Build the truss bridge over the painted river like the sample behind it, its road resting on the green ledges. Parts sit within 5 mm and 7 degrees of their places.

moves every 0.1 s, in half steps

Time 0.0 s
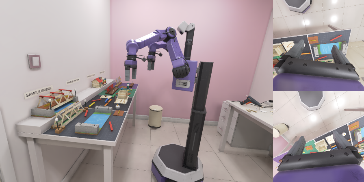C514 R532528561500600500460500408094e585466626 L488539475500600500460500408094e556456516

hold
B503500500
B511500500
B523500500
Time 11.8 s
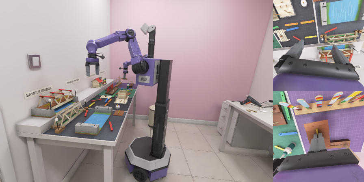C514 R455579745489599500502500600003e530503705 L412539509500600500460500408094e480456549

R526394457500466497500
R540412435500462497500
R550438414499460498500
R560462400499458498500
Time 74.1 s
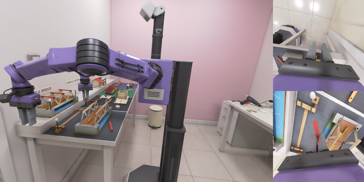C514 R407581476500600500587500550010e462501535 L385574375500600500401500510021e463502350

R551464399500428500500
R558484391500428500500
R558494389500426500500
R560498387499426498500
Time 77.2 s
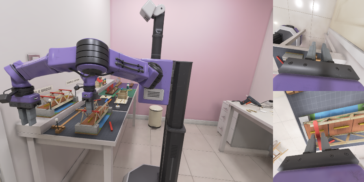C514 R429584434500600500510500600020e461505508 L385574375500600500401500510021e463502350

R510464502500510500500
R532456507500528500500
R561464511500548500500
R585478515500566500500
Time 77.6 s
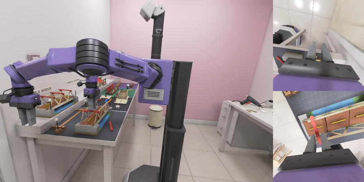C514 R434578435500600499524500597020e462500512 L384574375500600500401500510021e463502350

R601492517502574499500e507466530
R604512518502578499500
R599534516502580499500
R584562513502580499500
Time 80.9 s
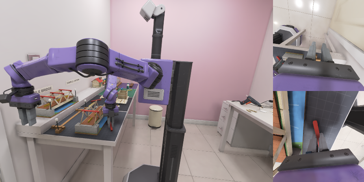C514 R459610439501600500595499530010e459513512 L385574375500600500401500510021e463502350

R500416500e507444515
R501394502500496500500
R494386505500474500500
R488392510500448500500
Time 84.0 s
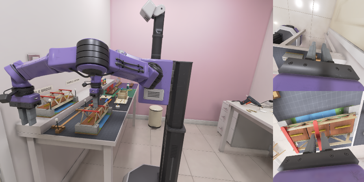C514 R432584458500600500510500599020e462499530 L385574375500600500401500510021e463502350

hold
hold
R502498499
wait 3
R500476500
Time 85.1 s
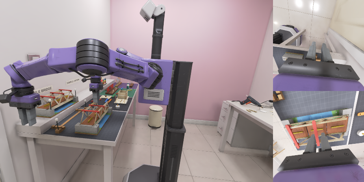C514 R431576462500600500507500600020e464495533 L385574375500600500401500510021e463502350

R470484604500480500500
R464494625500474500500
R460500633500474500500
R460500633500472500500
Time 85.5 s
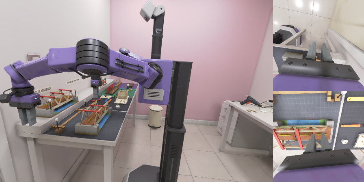C514 R424575483500600499492501600020e468494547 L385574375500600500401500510021e463502350

R460500633500472500500
R460500633502472499500
R460500633502472499500
R460500636503474500500
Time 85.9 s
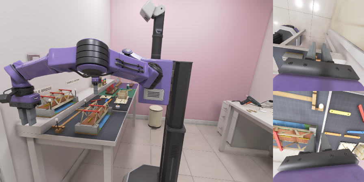C514 R417575506500600499475501597020e474495560 L385574375500600500401500510021e463502350

R461500634501472502500
R460498633501472502500
R460500633500472500500
R460500633500472500500
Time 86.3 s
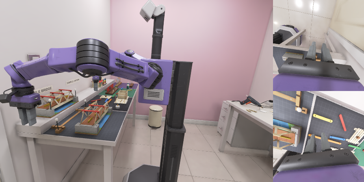C514 R410574529500600499460501591020e480496568 L385574375500600500401500510021e463502350

R460502633500472500500
R462514629503472500500
R463530620503474500500
R468560602501474502500
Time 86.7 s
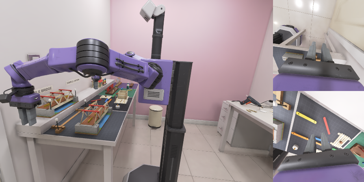C514 R403578551500600500445500584020e482500571 L385574375500600500401500510021e463502350

R474584584500474500500
R484602555500474500500
R490606532501476502500
R496588511501484502500
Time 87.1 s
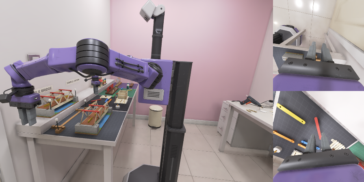C514 R400595561501600500433501575020e479509571 L384574375500600500401500510021e463502350

R498562501501490502500
R500532497
R500514497
hold
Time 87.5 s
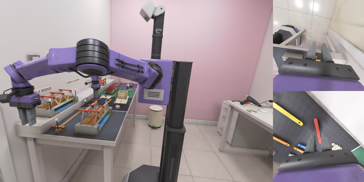C514 R400600561500600500431500573020e477513570 L385574375500600500401500510021e463502350

hold
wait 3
R502516499500502500500
R503530497
R503544497
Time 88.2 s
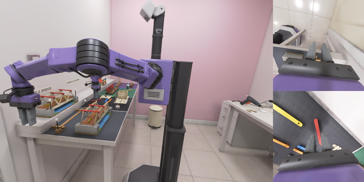C514 R400604560500600500432500573020e477515570 L385574375500600500401500510021e463502350

R500546500
R500542500
R500530500
R500518500
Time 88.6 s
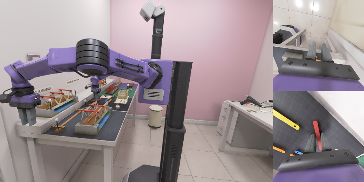C514 R400610560500600500432500573020e475519569 L384574375500600500401500510021e463502350

hold
hold
R500500500500500500479
hold
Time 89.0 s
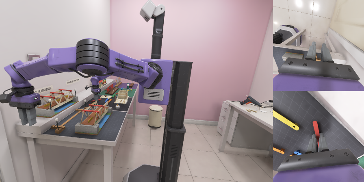C514 R400611560500600500432500573011e475519568 L385574375500600500401500510021e463502350

hold
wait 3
R500474500
R500444500
R502406499500502500500
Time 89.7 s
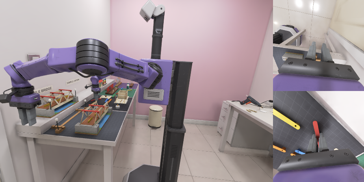C514 R400607560500600500432500573010e476517569 L384574375500600500401500510021e463502350

R503384497500504500500
R507374484500514500500
R514380467500524500500
R525398440499530498500e524434503
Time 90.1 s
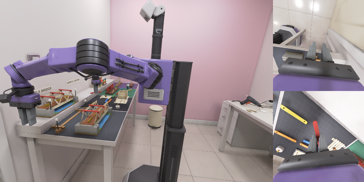C514 R401587558499600500437499578010e480506572 L385574375500600500401500510021e463502350

R536420418499532498500
R544450397499534498500
R551474384502534499500
R554492374500536500500
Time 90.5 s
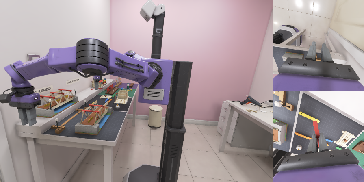C514 R408576542499600500454499589010e483498572 L385574375500600500401500510021e463501350

R554498371499536498500
R554500371499536498500
R554500371499534498500
R555500373500534500500
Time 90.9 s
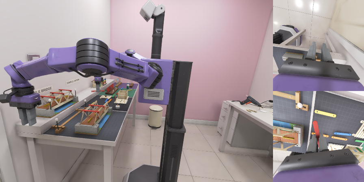C514 R417576520500600501474499597010e481495568 L385574375500600500401500510021e463501350

R555500373500536500500
R555500373498536501500
R554500374497536500500
R552508381497534500500
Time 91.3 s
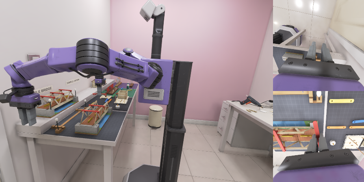C514 R427576498499600501495499600010e475493560 L385574375500600500401500510021e463501350

R545514395499530498500
R534522422499520498500
R520524452500512500500
R509518477
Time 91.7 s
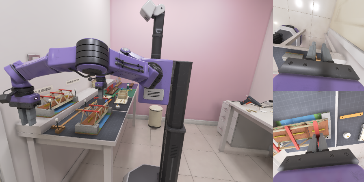C514 R433579482500600500509500600010e470494552 L385574375500600500401500510021e463501350

hold
R500502500
hold
hold
hold
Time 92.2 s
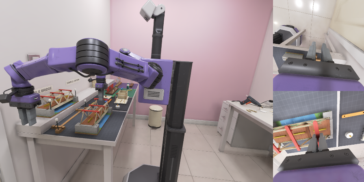C514 R434580481500600500510500600010e469495551 L385574375500600500401500510021e463501350

hold
R500510500
R500518500
R500522500
R500520500
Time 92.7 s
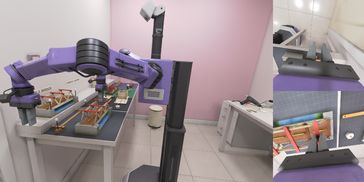C514 R434582481500600500510500600010e469496551 L385574375500600500401500510021e463501350

hold
hold
hold
hold
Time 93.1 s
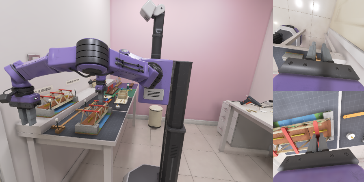C514 R434584481500600500510500600010e468497550 L385574375500600500401500510021e463501350

R500500500499500498510
hold
hold
hold
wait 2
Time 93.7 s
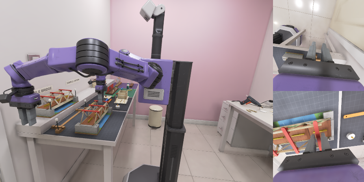C514 R434584481501600500510500600020e468497551 L385574375500600500401500510021e463501350

R501482502
R495464504
R476456515
R451464528
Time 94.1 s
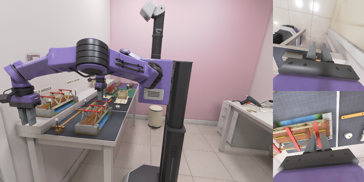C514 R432579483500600500510500600020e469495551 L385574375500600500401500510021e463501350

R422478544
R406488556500500500504
R395496562
R394498563
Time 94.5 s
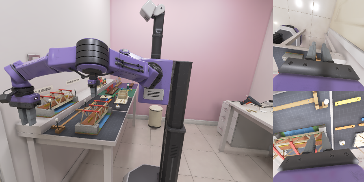C514 R415577492501600499510500600024e469496552 L384574375500600500401500510021e463501350

R394502563501500502500
R397506561
R412518551
R431528539
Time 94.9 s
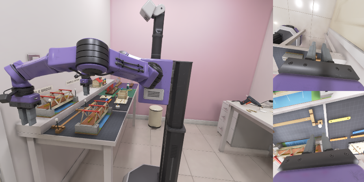C514 R398578502501600500510500600024e466501548 L385574375500600500401500510021e463501350

R460534523
R481532511
R494520502
R500510500
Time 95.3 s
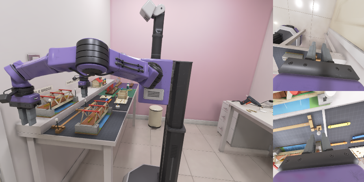C514 R395583504500600500510500600024e464505545 L385574375500600500401500510021e463501350

hold
hold
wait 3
R503514500
R503530500
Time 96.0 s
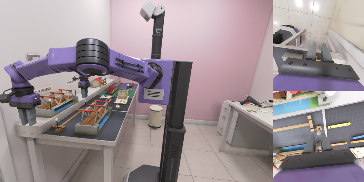C514 R395584504500600500510500600024e464505546 L385574375500600500401500510021e463501350

R503544500500502500500
R503546500
R501538502
R501528502
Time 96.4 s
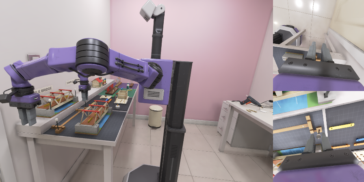C514 R395591504500600500511500599024e463509545 L384574375500600500401500510021e463501350

R500516500
hold
hold
R500500500500500500475
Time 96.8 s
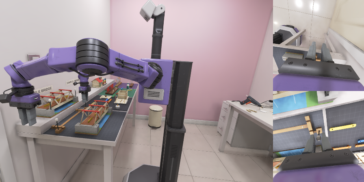C514 R395593504500600500511500599024e463510545 L385574375500600500401500510021e463501350

hold
hold
hold
hold
hold
